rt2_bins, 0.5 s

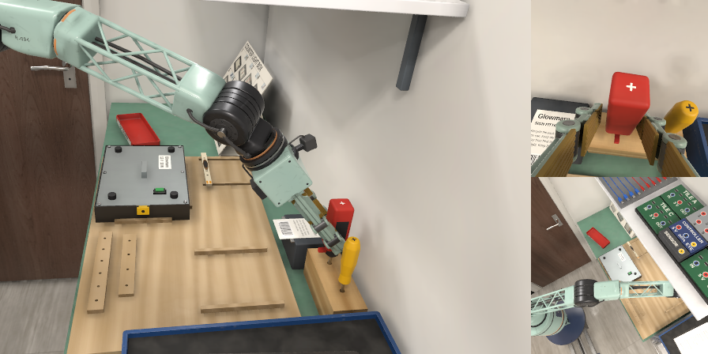R 1185 -432 152, 65 -2 -76, -2 -100 1, 58. Base. Camera 834 -1203 739, 22 84 -49, 98 -19 10

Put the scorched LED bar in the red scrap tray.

0 67 167 137 118 141 159 171 128 128 128
